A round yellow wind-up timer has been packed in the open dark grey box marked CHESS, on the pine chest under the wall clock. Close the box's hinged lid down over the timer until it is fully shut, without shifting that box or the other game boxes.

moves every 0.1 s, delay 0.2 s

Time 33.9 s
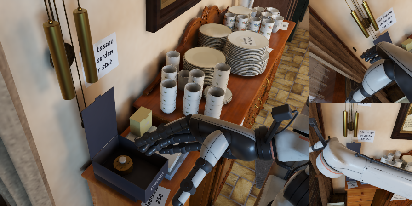C540 R498613329419539457457509590136t521485675i530648677m506649678r482650673l460647646e648610387

hold
R496499501501501499500t500506501i500494501m500494500r500494500l500496502
R491498502502504497500t500511501i500489501m500488500r500488500l500492504
R484498504504507493500t500511501i500488501m500488500r500488500
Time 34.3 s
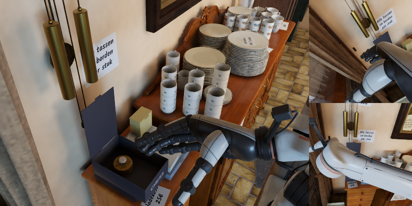C540 R498613329419539457457508590136t521485675i530648677m506649678r482649673l460647646e649610387

R477499506506509490500t500512500i500489500m500488500r500488500
R472500508507511489500t500512500i500489500m500488500r500488500l501497502
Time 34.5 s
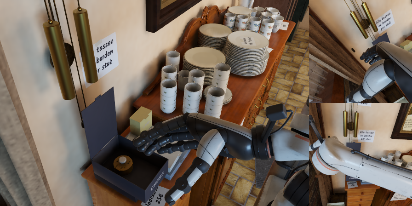C540 R496612330419543461461508592125t521493677i530639678m506640678r482640673l460641649e646609385

R470501510507511488500t500512500i500490500m500488500r500488500l501496502
R468503516506510488500t500512500i500489500m500488500r500488500
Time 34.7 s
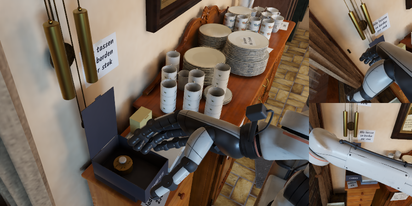C540 R490613332420552470468507595111t521500677i530632678m506633678r482633673l460639650e640606380

R466505525505509488500t500512500i500489500m500488500r500488500l500494503
R468504534504505490500t500510500i500489500m500488500r500488500l500492503
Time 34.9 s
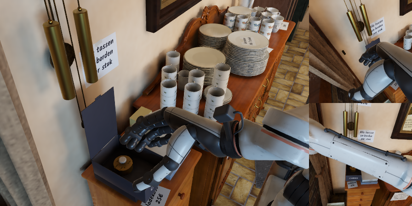C540 R484613335424561479477504597096t521508677i530625678m506625678r482625673l461636651e631602373

R472502543503501492500t500510500i500489500m500488500r500488500l500491503
R479501550503497496500t500509500i500488500m500488500r500488500l500490501
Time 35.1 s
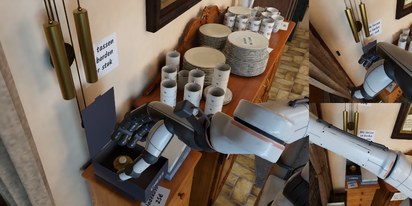C540 R476615341429569485483503598080t521516677i530618678m506617678r482617673l461633653e622601366

R485500554502495498500t500509500i500488500m500488500r500488500l499492500
R492500555501493500500t500509500i500494500m500495500r500495500l499494499
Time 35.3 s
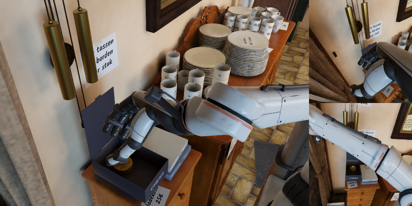C540 R470616351434573486482503598067t521521677i530611678m506609678r482609673l462623656e617601363

R497501555501491502500t500509500i500494500m500495500r500496500l500492499
R502502553502491504500t500506499i500494499m500497499l500488500
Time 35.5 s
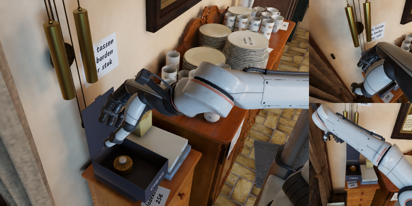C540 R467617363436575483477503597054t521527677i530603678m506602678r482602673l461618656e617601363

R505503550502491505500t500499500i500497500m500498500l500500499
R507504548501492505500t500500499i500499500l500499500
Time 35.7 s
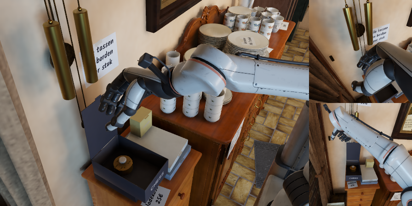C540 R466618375437574477469502595046t521532677i530600678m506600678r482601673l461613655e620601363

R508505546501494505500t501510498i500495499m500497499l500495500
R508507545502496505500t500501500i500501500m500499500l500496500
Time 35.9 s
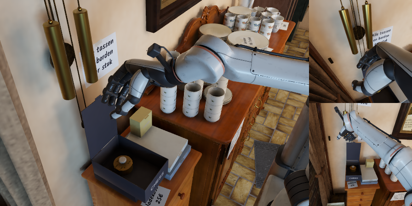C540 R467619385437573473461501592044t521532676i530598678m506599678r482600673l461611655e623601363

R507509544503497504500t500502500i500499500m500499500l500493500
R506511544503497503500t499496502i500504501m500502501
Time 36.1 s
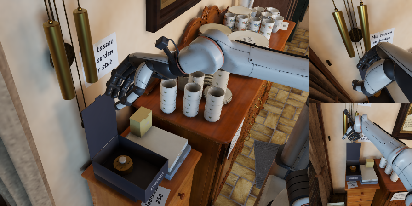C540 R468620395436570469456499590037t522538675i530595678m506597677r482600673l461607655e625601361

R505513543502497503500i500502500
R503514541502498503500l500499500
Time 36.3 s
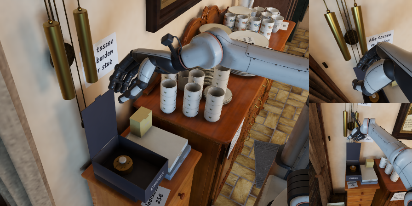C540 R470622405435570468453497588040t522536676i530597678m506598678r482600673l461604655e625601360

R502515540503498502500
R501516538503497501500
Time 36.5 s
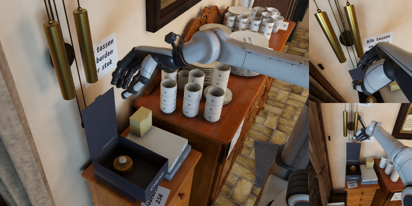C540 R470625415435568467450495587043t521534677i530598678m506599678r482600673l461602655e622601360

R500516536502496502500
R499517535502496502500
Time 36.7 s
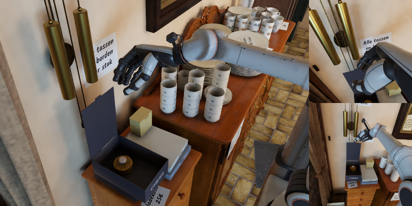C540 R470628423435568467448492585043t521534677i530599678m506599678r482600673l461602655e619601361

R498518534502495502500
R497518533502494503500
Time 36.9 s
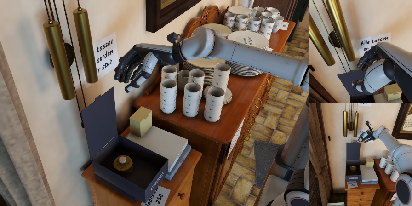C540 R470632431436568465445491583043t521534677i530599678m506599678r482600673l461602655e615601364

R495519533503494504500
R494519534503494505500
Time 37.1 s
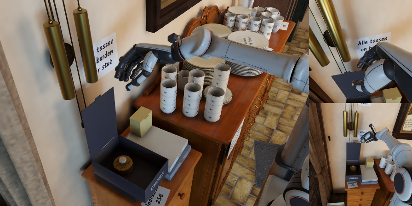C540 R469636439437568462441489580043t521534677i530599678m506599678r482600673l461602655e611601368

R494521534503494505500
R494523532503495505500
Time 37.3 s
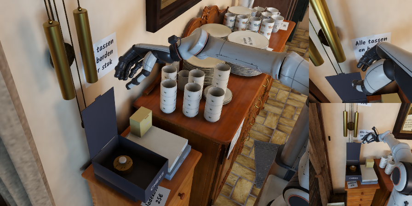C540 R468640446437566461437485576043t521534677i530599678m506599678r482600673l461602655e606602373

R494524529503496504500
R496520521503497503500
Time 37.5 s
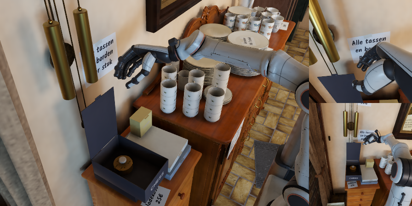C540 R466645454436565459434481572043t521534677i530599678m506599678r482600673l461602655e601604380

R498514512
R500508505
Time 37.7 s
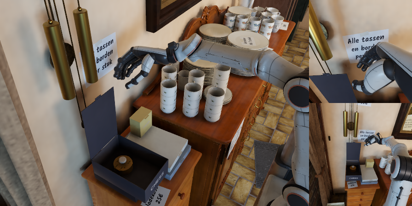C540 R465651461436564458432478570043t521534677i530599678m506599678r482600673l461602655e597606386

R500503501
hold
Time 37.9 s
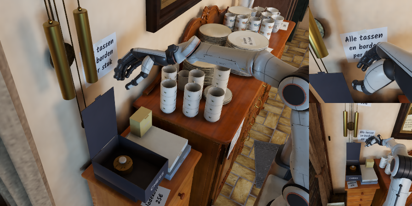C540 R465653463436564458431477569043t521534677i530599678m506599678r482600673l461602655e595608390

hold
hold
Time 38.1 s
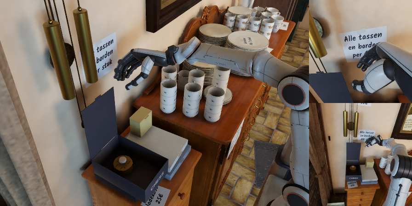C540 R465654463436564458432477569043t521534677i530599678m506599678r482600673l461602655e595608390

hold
hold
R501498497
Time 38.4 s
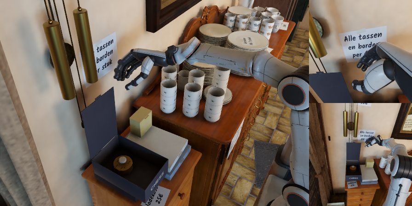C540 R465654463436564458432477569043t521534677i530599678m506599678r482600673l461602655e595608390

hold
hold
hold
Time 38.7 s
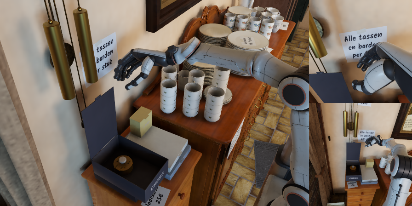C540 R465654463436564458432477569043t521534677i530599678m506599678r482600673l461602655e595608390

R498500493
R494500487
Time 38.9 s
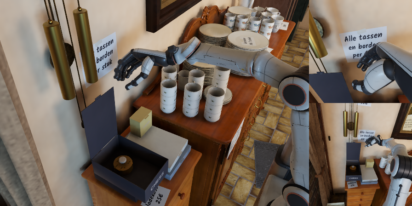C540 R465654463436564458432477569043t521534677i530599678m506599678r482600673l461602655e595608390

R489501480
R486503474
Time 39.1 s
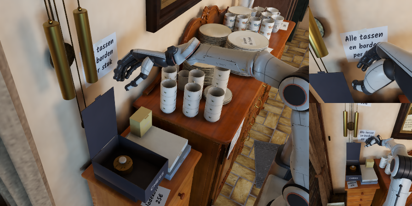C540 R464654461436564458432477569043t521534677i530599678m506599678r482600673l461602655e595607389

R485505472
R485505471
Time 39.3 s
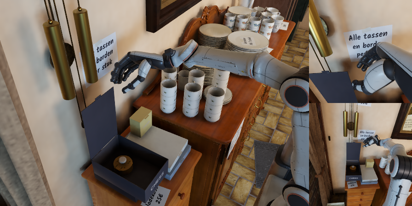C540 R461654457436564458432477569043t521534677i530599678m506599678r482600673l461602655e595607388

R488504471501499501500
R493504471503498501500
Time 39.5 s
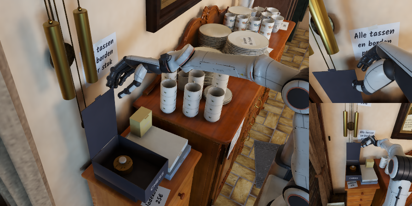C540 R458656451436564458432477569043t521534677i530599678m506599678r482600673l461602655e595606385

R504504469505496502500
R514503466507493503500
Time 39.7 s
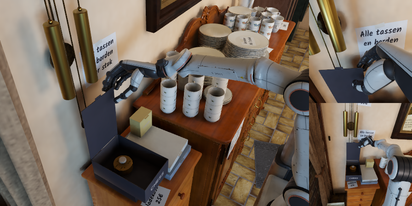C540 R455657445436564459431475568043t521534677i530599678m506599678r482600673l461602655e595606383

R523504464509491504500
R527507463510489505500
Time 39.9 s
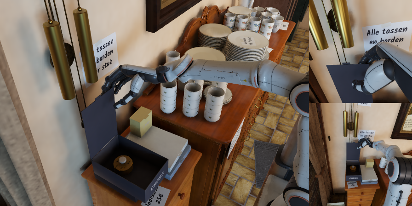C540 R457658438436565459430471565043t521534677i530599678m506599678r482600673l461602655e597604380

R528512463510489505500
R528516464509489504500
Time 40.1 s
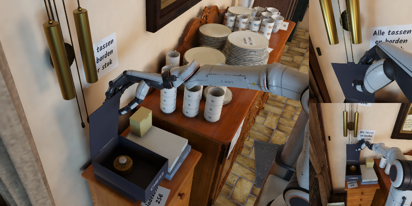C540 R462659430436566460427463557043t521534677i530599678m506599678r482600673l461602655e602603376

R528520465510488504500
R528524468510488504500
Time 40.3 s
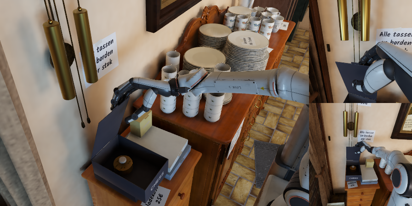C540 R468662422436566461424456549043t521534677i530599678m506599678r482600673l461602655e607602371

R527528471509488504500
R526531474509488505500
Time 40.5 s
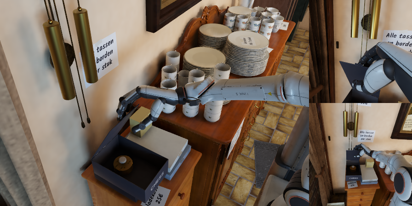C540 R474667415437567462423449538043t521534677i530599678m506599678r482600673l461602655e611601368

R525535477510488504500
R523536481509489504500
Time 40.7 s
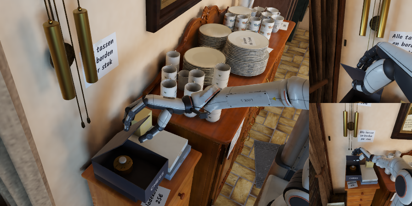C540 R480673409437568462422444528043t521534677i530599678m506599678r482600673l461602655e613601366

R520536484508489503500
R516535486507490503500
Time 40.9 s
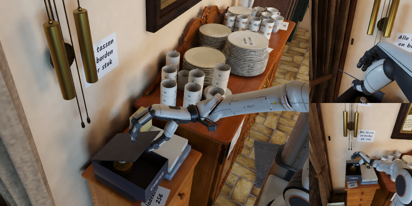C540 R486680404437569463423439518043t521534677i530599678m506599678r482600673l461602655e613601366

R512533488507491503500
R510530491506492502500
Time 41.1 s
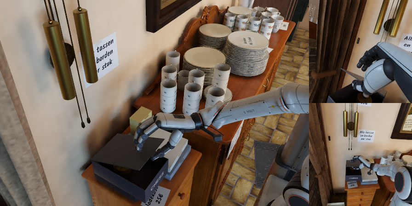C540 R490688401438569463424436508043t521534677i530599678m506599678r482600673l461602655e611601369

R508524493504494501500
R506516495502496501500
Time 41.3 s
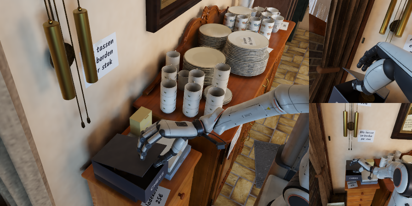C540 R492695398438569464425433500043t521534677i530599678m506599678r482600673l461602655e607602372

R504508497
hold
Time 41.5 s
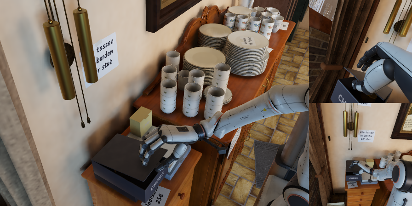C540 R494700397438570464426432496043t521534677i530599678m506599678r482600673l461602655e605602375

hold
hold
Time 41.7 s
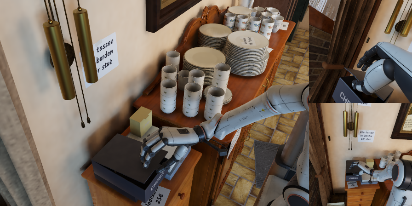C540 R494701397438570463427432495043t521534677i530599678m506599678r482600673l461602655e603603377

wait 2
R500500500
R500500501
hold
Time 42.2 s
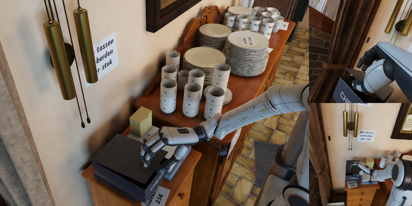C540 R494701397439570463426432495043t521534677i530599678m506599678r482600673l461602655e603603377

Rt500500499
hold
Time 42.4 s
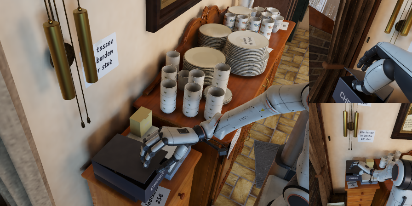C540 R494701397439570463426432495043t521534677i530599678m506599678r482600673l461602655e603603377

R500500499
R502504498
R503507497
